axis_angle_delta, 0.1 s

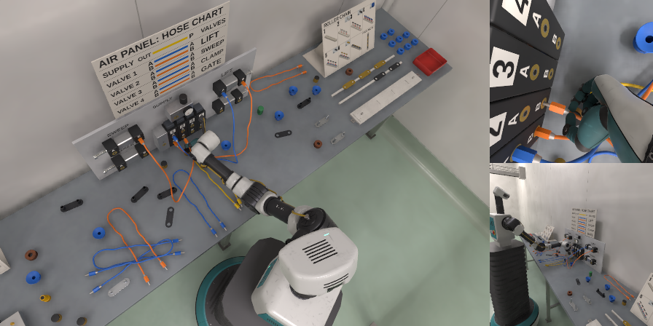R 638 -369 903, 70 38 -60, -24 -66 -71, 0, tips 18 37 106, 20 53 108, 7 45 63, -10 43 56, -22 42 51. Base. Camera 155 196 2301, 14 -42 -90, -84 -53 11

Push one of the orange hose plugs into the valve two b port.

position: 0.1 -0.4 0.5; rotation: -0.44 -0.85 0.31 0.1; gripper: 0.0; thumb: 0.2 1.4 -0.7; index: 0.2 -1.3 -0.8; ring: 0.0 0.0 0.0; little: 0.1 -0.1 0.0
base: 0.0 0.0 0.0
